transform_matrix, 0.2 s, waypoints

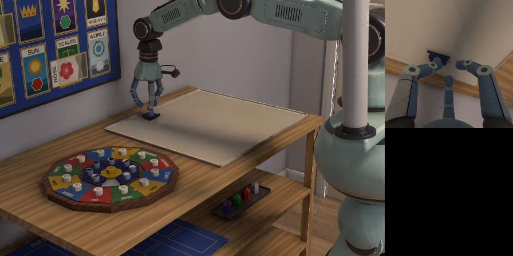R 698 41 63, 5 2 -100, 9 100 3, 32, tips 0 -24 146, 21 12 146, -21 12 146. Base. Camera -548 1357 707, 58 -72 -37, -78 -62 -1
matrix: -0.995 0.089 0.048 0.698 0.090 0.996 0.021 0.041 -0.046 0.026 -0.999 0.063; gripper: 0.032; thumb: 0.000 -0.024 0.146; index: 0.021 0.012 0.146; middle: -0.021 0.012 0.146
base: 0.000 0.000 0.000

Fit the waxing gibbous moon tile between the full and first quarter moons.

matrix: -0.995 0.089 0.055 0.713 0.091 0.996 0.025 0.014 -0.052 0.030 -0.998 0.046; index: 0.021 0.013 0.146
